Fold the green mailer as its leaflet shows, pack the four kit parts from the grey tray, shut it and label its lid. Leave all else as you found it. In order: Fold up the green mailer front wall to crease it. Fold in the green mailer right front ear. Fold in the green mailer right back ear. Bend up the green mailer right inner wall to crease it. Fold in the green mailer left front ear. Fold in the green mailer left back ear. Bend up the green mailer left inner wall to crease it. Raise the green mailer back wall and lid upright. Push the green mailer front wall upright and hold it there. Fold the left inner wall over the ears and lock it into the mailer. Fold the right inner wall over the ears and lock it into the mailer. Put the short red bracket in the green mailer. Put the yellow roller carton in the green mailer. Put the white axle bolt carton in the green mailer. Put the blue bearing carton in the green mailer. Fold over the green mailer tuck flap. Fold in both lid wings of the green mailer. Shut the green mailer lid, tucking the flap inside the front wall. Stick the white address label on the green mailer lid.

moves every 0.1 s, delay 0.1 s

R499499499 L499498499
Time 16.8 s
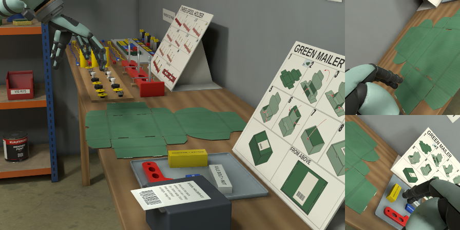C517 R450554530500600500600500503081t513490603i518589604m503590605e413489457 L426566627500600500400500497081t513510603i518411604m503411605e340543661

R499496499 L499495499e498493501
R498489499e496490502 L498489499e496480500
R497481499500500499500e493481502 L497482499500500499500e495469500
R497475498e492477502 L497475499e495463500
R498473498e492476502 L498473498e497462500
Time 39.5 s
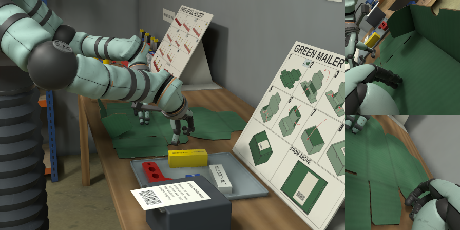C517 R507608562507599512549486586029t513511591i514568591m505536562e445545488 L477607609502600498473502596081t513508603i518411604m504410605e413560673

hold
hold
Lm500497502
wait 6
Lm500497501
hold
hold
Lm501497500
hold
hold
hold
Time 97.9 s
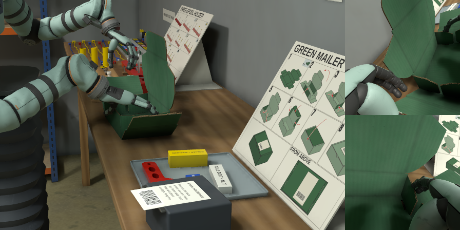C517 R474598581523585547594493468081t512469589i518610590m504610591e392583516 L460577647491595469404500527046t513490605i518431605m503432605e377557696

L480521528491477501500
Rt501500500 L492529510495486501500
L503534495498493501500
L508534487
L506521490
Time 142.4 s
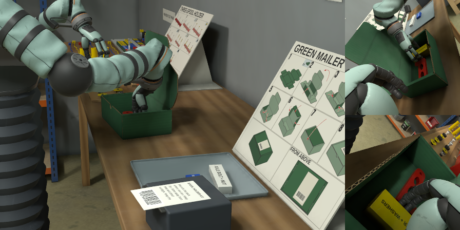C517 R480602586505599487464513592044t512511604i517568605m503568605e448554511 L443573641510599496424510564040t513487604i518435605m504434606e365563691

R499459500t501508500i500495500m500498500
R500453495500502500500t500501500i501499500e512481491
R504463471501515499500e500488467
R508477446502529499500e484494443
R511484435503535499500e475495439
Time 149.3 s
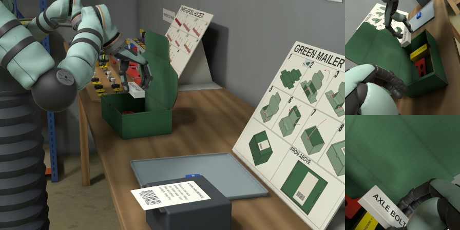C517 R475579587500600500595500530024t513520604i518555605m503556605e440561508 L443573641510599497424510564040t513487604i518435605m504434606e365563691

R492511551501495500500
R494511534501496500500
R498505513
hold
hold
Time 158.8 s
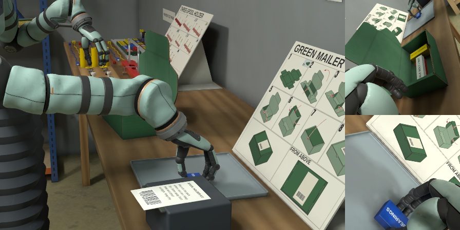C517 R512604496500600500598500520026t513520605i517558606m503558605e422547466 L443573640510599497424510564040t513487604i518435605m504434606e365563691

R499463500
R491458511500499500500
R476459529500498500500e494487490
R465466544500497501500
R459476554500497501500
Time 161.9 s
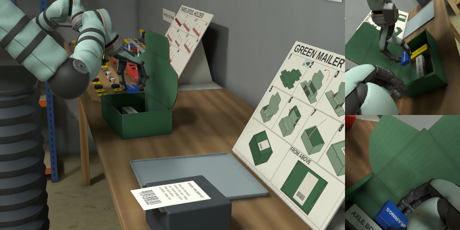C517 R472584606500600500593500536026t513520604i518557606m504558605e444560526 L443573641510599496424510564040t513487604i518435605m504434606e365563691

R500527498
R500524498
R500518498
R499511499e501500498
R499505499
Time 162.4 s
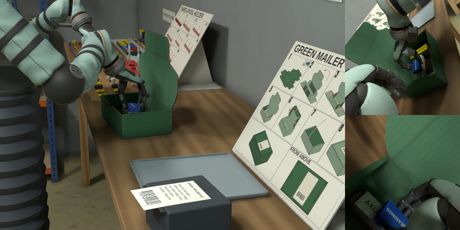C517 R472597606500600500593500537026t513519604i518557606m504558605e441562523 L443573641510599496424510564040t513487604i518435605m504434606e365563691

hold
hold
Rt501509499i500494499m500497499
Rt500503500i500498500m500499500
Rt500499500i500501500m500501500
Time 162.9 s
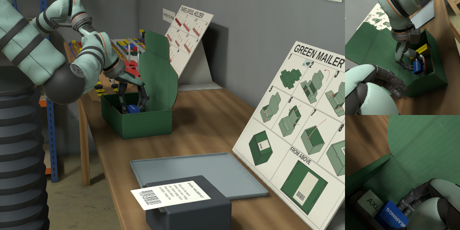C517 R472598606500600500593500537026t513519605i518557606m504558605e442562523 L442573641510599496424510564040t513487604i518435605m504434606e365563691

Ri500501500m500502500
Rt500498500i500502500m500502500
Rt500498500i500502500m500503500
Rt500495500i500507500m500506500
Rm500506500
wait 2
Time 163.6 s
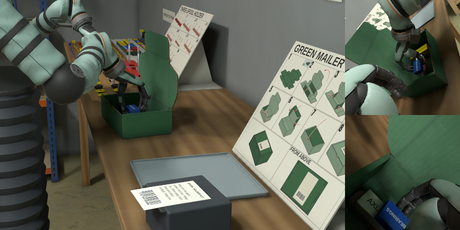C517 R472598606500600500593500537038t512514605i518564606m503565606e442562523 L443573641510599496424510564040t513487604i518435605m504434606e365563691

hold
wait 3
R499489499t500503500i500498500m500499500 L506475511491506492500t499505500i500494500m500495500e493496503
R499477499t501507499i500495499m500497499 L514453522481510484500t499511500i500489500m500489500e491495504
R499468500t500503500i500497500 L520454521476506482500t500513500i500487500m500487500e496506493
R497466501500498500500t500503500i500497500 L525465513473500483500e503520478
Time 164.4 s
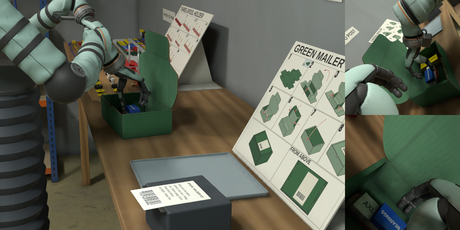C517 R472594606500600500593500537037t513515604i518564606m503565605e443561523 L446563645520596481431528567050t513492604i518429605m504429606e363562692

R490476506498486496500t500499500i500501500m500499500 L531474501470492485500t500505500e509530463
R483489512497474492500i500501500 L535482489468486488500e514536448
R481495514496469491500i500501500 L540488477468483489500e519536433
R481496514496468491500 L541492471471484490500e519528432
R482497513497467491500 L526495480482490494500e512514458
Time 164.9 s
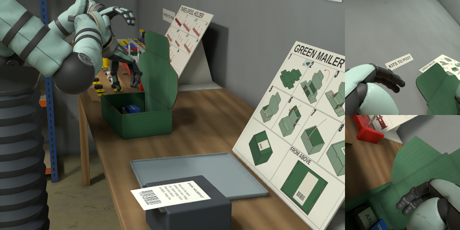C517 R467584611511599497575494565034t513516604i518563606m503563605e448556523 L465549642549564441437573526068t513501604i518421605m504420606e369577670

R483498512497467491500
R485498511496467490500
R487498510496467490500
R489499507496467491500 L499499499
R491499504496467491500
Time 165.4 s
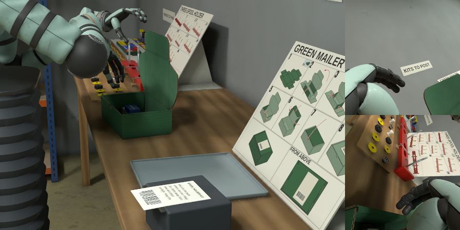C517 R459583618530595502521491597035t513516604i518563606m503563605e455546522 L472548637558551436439579508068t512501604i518421605m504420606e372581659

R494499502497467491500 L500498498
R497502501497470492500
R498514500498481495500
R499527499
R499532499
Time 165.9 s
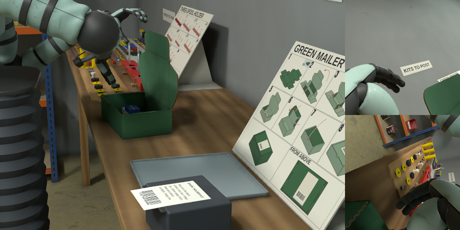C517 R457586620540590515467499594035t513516604i518563606m503563605e461535521 L472548637558551436439579508068t512501604i518421605m504420606e372581659

R499530499
R499518499
hold
R499499499
hold
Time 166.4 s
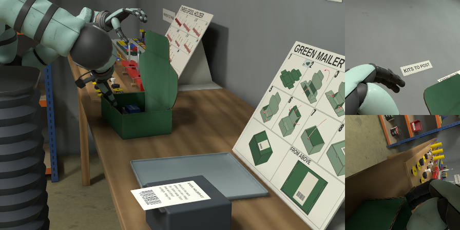C517 R457598620539591516466498594035t513516604i518563606m503563605e457542521 L472548637558551436439579508068t512501604i518421605m504420606e372581659

hold
hold
hold
L499498498
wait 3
Rt500504500i500494499m500496500 L505504492
L510509486e505501495
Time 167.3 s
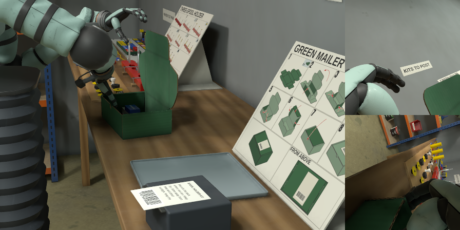C517 R456598620539591516466498594035t513516604i518563606m503563605e457542521 L472548637558551436439579508068t512501604i518421605m504420606e372581659

Rt500504500i500495500m500496500 L512510484e505499500
Rt500504500i500496500m500496500 L512509485499500500500e507500498
Ri500496500m500496500 L512510485e508500498
Rt500504500i500496500m500496500 L511509485502502499500e508498504
Rt500504500i500496500m500496500 L507504488510507493500e511494514
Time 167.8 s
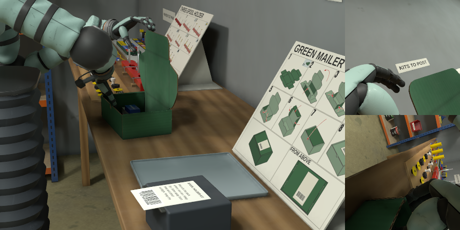C517 R456598620539591516466498594022t513522604i518555605m504557605e457542521 L479554629558550435439579507068t512501604i518421605m504420606e375581657

Rt500504500i500496500m500496500 L502499492517513486500e515492520
Rt500504500i500496500m500496500 L499498494520515483500
R499499500t500504500i500496500m500496500 L498498494520515483500
Rt500504500i500495500m500496500 L495498493520516483500
Rt500504500i500501500m500495500 L493499492521516482500
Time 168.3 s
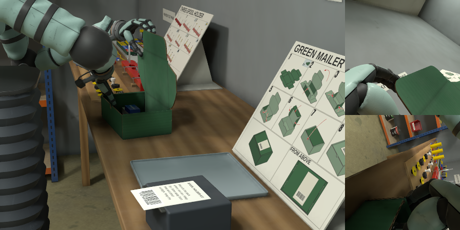C517 R456598620539591516466498594011t513527604i518550605m504551605e457542521 L481555624557555438465584542069t514502604i518420605m504420606e383577666

Rt500499500m500495500 L492501492522514482500t497499500
Rt500501500i500498500m500500499 L492503492523513483500t494499500
Rt502514495i499490497m500497498 L492505492525511484500t492500500i502502501
Rt504527488i499482492m500494496 L493507492527508484500t491500500
Rt505533483i499479489m501490495 L495508492528505485500t490501499i503503501e507495506
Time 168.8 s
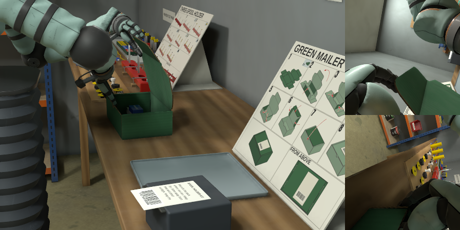C517 R457598620540591516466499594007t512528605i518547605m503548605e457542521 L477557621561560447506563578068t518500605i516419605m504420606e389572673

Rt505531484 L497509492529502486500t489501499i503503501e505497502
L498510492529499485500t489502499e502500499
L499509493524497487500
L499500498503497500500t492502499i504500500
L500490502480498513500
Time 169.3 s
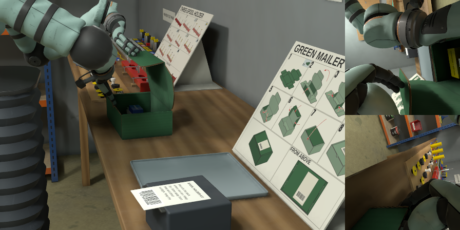C517 R457599620539591516466498594004t512530604i517546605m505546604e457542521 L476562619576560477518515597067t511500605i517421606m504420606e390572674

L501487504470497518500t498501499
L501488506467495519500t501501500
L502489507468492518500t504500500i500501500e491509487
L499487509471491516500t506500501
L487479516482494510500t505499501i499500500
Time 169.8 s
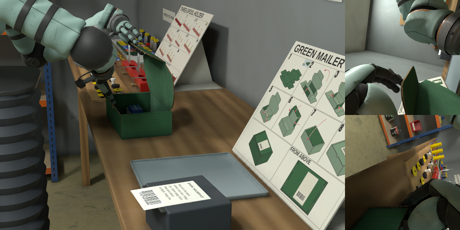C517 R457598620539591516466498594004t512530604i517546605m505547604e457542521 L476557620560563451498563578069t507502604i520421606m504420606e387573672

L476473522i498499500
L481481515
L493493505500500500500t501500500
hold
hold
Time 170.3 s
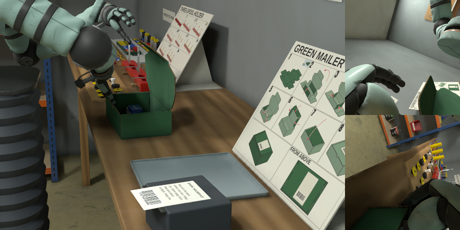C517 R456598620539591516466498594004t512530604i517546605m505547604e457542521 L469548628557560444488573567068t512501605i518420606m504420606e381572677

hold
hold
hold
R498497499
hold
hold
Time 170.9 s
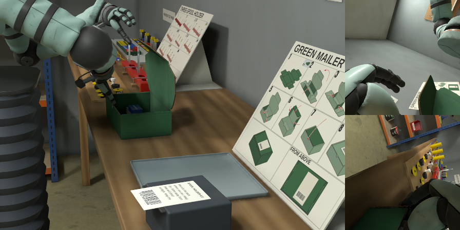C517 R456598620539591516466498594004t512530604i517546605m505547604e457542521 L470548628557560444488573567068t513501605i518420606m504420606e381572677

hold
Rt502516494i500489496m499495498 L496501512507507495500t500495500i500505500m500505500
Rt500499500i500499500m500499500 L492504525514514490500t500489500i500510500m500511500
Ri500501500m500501500 L493504527516516488500t500489500i500511500m500512500
R501495500t500499500i499501500m501502500 L495504524516516488500t500497500i500501500m500503500
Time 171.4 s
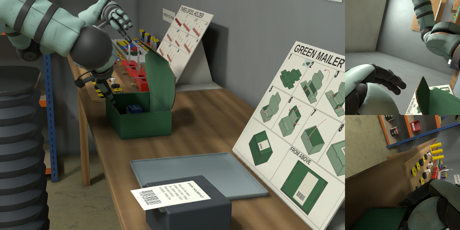C517 R456598620539591516466498594007t512528604i517547605m504547605e457542521 L468550635556562445505564577054t513494605i518428606m504428606e381569682

R505480501500503500500t500499499i500502499m501502499 L497506520516516489500t500492499i500505499m500503499
R509464500500505501500t500498500i500503500m500503500 L498507515517516489500t500500499i500502500m500503500
R511458488501500505500t500492500i500510500m500508501 L500507512517516488500t500496500i500505500m500504500
R511460472502493509500t500488500i500515500m499514501 L502508510516516488500t501489499i500507499m500504499
R512469454502488511500t501488500i500514500m499513500 L503509507516516489500t500498500i500502500m500501500
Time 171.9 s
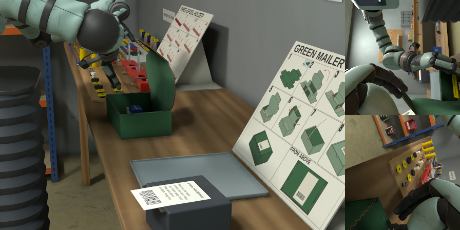C517 R460583617535592516467496594019t512523604i517555605m505554605e461533519 L467555646554565447542533584042t513488604i518434605m504434605e388559692

R514478441502487512500i501508500m499509500e500458446 L504509504517516489500
R516483436503488511500m499504500e488480443 L505509503517515489500
R517485435504487509500 L507511501515514490500i500499500
R518486439506482503500 L516516494509508494500e521503487
R520486444509478495500 L523519488503502498500
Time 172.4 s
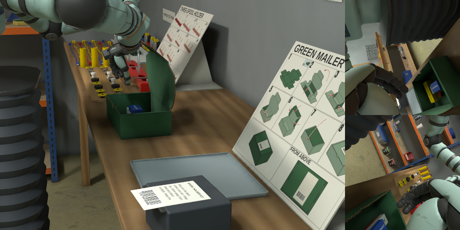C517 R468573585513595527446483583040t513513604i518565605m504565605e458517490 L471562648553569451568498573039t513487604i518435605m504434605e397553694

R528487447511475487500 L516513491
R536488450513473481500
R542489458515473479500
R545491469515474479500 L498498500500500500500
R546498487512478481500e514519529
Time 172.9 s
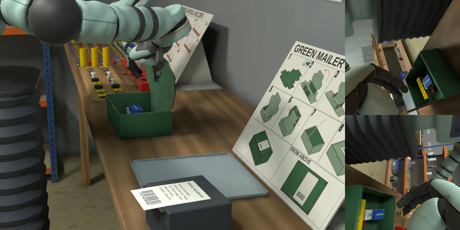C517 R487566560519580557410491543040t513513604i518566605m504565605e449522477 L477567645554569452569497572040t513487604i518435605m504434605e403555688

R544504503509483486500e518524542
R526505506504491493500e512515531
R507502503501498497500
R499499500
hold
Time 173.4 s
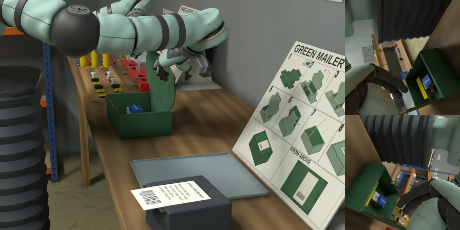C517 R502566560519569570403503523040t513513604i518566605m504565605e455529490 L477567645553569451569497572040t513487604i518435605m504434605e403555688

hold
hold
R500500501
R500500501 L500500501
L500499501
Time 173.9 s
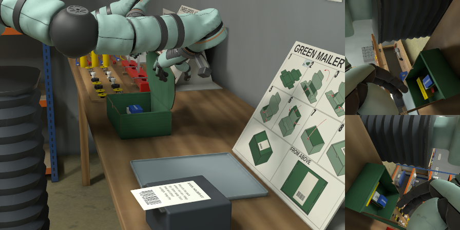C517 R502567560519569570403503524040t513513604i518566605m504565605e455530490 L477567645553569451569497572040t513487604i518435605m504434605e403555688

R498499500 L499498500
hold
hold
R497507508 L502507492
R495515515 L505515484
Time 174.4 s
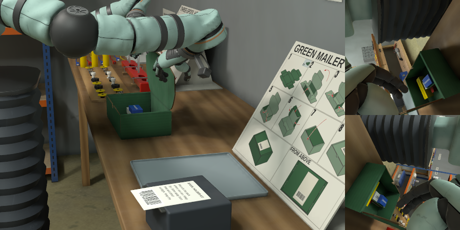C517 R502567561519569570403503524040t513513604i518566605m504565605e455530490 L477567645554569452569497572040t513487604i518435605m504434605e403555688

R494517518500501499500 L507518481501500499500
R494516517 L506516482
R495509510 L502509489
hold
R498499500
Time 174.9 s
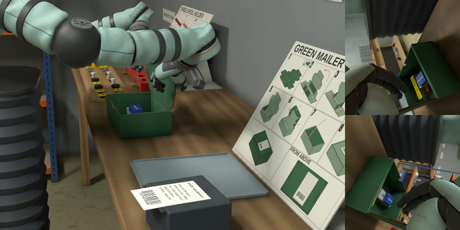C517 R500575568520569569403504524040t513513604i518566605m504565605e455536495 L480575637554569452569496572040t513487604i518435605m504434605e405560681

hold
hold
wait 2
R499497499
hold
hold
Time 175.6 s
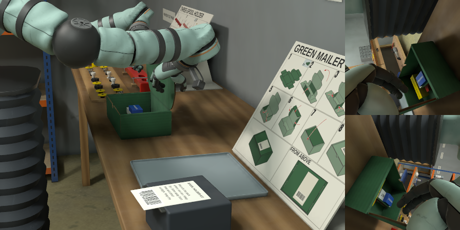C517 R500575568520569569403504524040t513513604i518566605m504565605e454536494 L480575637554569452569496572040t513487604i518435605m504434605e405560681

hold
Rt500505500i500495500m500495500 Lt500495500i500505500m500505500
hold
Rt500505500i500495500m500495500 Li500505500m500505500
Rt500504500i500495500m500495500 Lt500496500i500505500m500505500
Rt500503500i500495500m500495500 Li500505500m500505500
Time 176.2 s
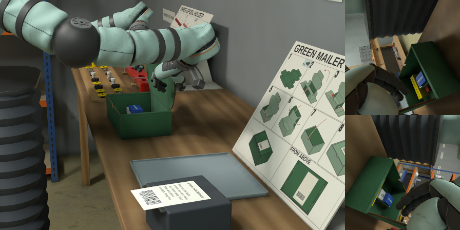C517 R500575568520569569403504524031t513517604i518561605m504560605e455536494 L480575637554569452569496572031t513483604i518439605m504439605e405560681

Rt500503500i500495500m500495500 Lt500497500i500505500m500505500
Rt500503500i500495500m500495500 Lt500497500i500505500m500505500
Rt500504500i500495500m500495500 Lt500496500i500505500m500505500
Ri500495500m500495500 Li500505500m500505500
Rt499504500i500495500m500495500 Lt500496500i500505500m500505500
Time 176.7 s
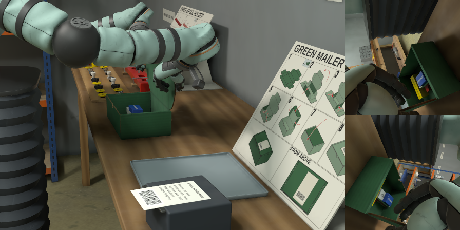C517 R500575568520569569403504524019t513522604i518553605m504553605e454536494 L480575637554569452569496572019t513478604i518447605m504447605e405560681

Rt499504500i500495500m500495500 Lt500496500i500506500m500505500
Rt500504500i500494500m500495500 Lt500496500i500506500m500505500
Rt500504500i500494500m500495500 Lt500496500i500506500m500506500
Ri500495500m500499500 Lt500498500i500505499m500506499
Rt501507498i499496498m500498498 Lt500494498i500504498m500502498
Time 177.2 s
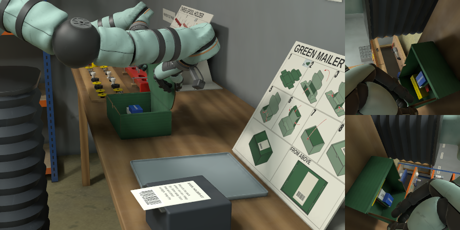C517 R500575568520569569403504524007t513526605i518545606m504546606e454536494 L480575637554569452569496572007t513474605i518455606m504454606e405560681

Rt501513495i499493496m500496497 Lt501486495i499507496m500504497
Rt502518493i499491494m500493496 Lt502481493i499509495m500506496
Rt502515494 Lt502484494i499508496
R495498500500506500500i499492496m501491496 L496499498500494500500i499509496m501508496
R488499500500517500500t502514495 L490499494499484499500
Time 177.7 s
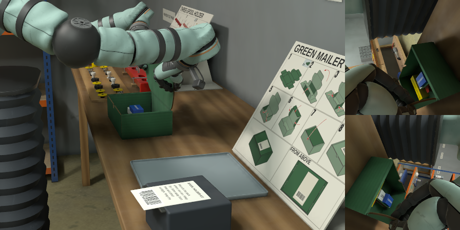C517 R500575568520569569403504524000t513531603i518541603m503546605e455536494 L480575637554569452569496572001t513470603i517460604m503454605e405560681

R482499500501524500500 L485499490499476499500t502485494
R481499501501526500500t502515494i500493497e476507469 L485499488499474499500t502484494e467526482
R483499504501526500500e479503474 L488499487499474499500e471524477
R485500507502526500500 L492499486498474500500e475522474
R487500510502526500500 L495499484498474500500e479520470
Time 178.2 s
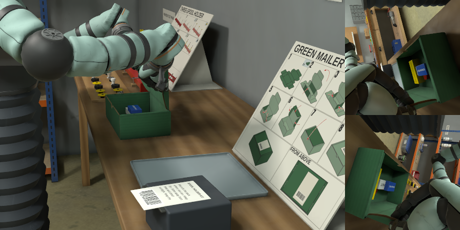C517 R493575569547569555421504562000t513530603i518540604m504545605e443539479 L475576633570568477534496594000t512471604i516461604m504456605e389571674

R487500513502524500500 L497500481499475499500e482518465
R487500517502521500500 L499499480499478499500t503483494m499504498e487515463
R488500519501518501500m500495498 L500499479499482500500e493511468
R490502514502513498500 L498502482500488497500e489507482
R489507505503506492500 L492507489501495492500t501485494i500511495m500502499e477505493
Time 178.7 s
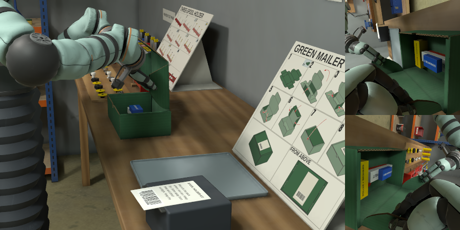C517 R487576575566568532455501589000t514531603i518541604m504542604e439541476 L473576624573568508491499600000t513470604i516459604m503458604e380580657

R487511499503501489500t500514495i498491496m499498498 L487511495503499489500
R487513497503500488500 L486512497504500488500
R489514496503500489500 L488514497503501490500
R491515496502500491500i501488494 L490515497503501492500
R492516497502500492500 L491516497503500492500
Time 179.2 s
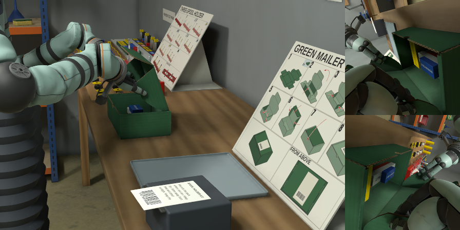C517 R481581575578553533460503592000t513532603i515543605m503543604e427553475 L468581621584553514485497599000t514469603i519459605m503458604e365582654

R493517498501500492500 L492517497502500493500
R495513499501500494500 L494514499502501495500m500501500
R498506499
R500502500
L499500499500500500500
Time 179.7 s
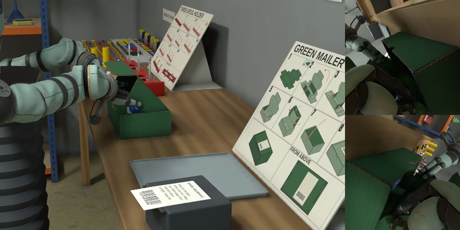C517 R478587574584542534460505592000t513532603i517542604m503542603e418559475 L465587620589542516485495599000t513469603i519459605m503458604e356581653

hold
hold
Rt500511496i500491496m501498500 Li497512494m501501500
Rt500504499i500497499m500499500
Rt500499500i500501500m500501500
Rt500499500
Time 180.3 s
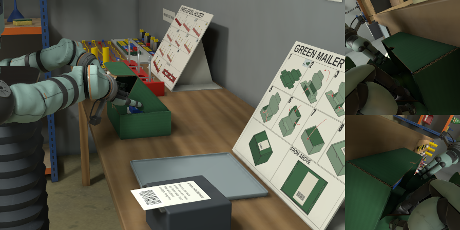C517 R478587574584542534460505592000t513531603i517543605m503542604e418559475 L465588620589542516485495599000t513469603i518459605m504458604e355581653

Rt500499500i500502500m500502500 L500499500i498513493
Rt500498500i500503500m500503500
Rt500495500i500507500m499507500
Rt501488500i500514500m500514501
Rt501483501i500518501m500515502
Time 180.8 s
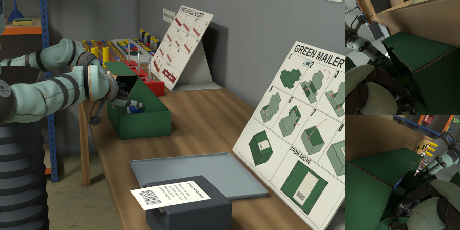C517 R478588575584542534460505592010t512526604i517548604m503548604e418559475 L465588620589542516485495599000t513469603i519459604m504458604e355581653

Rt500481501i500520501m500519502
Rt500482501i500519501m500520501
Rt500483500i501518500m500520500
Rt500482498i501515499m501519499
Rt500488498i500510499m501514499
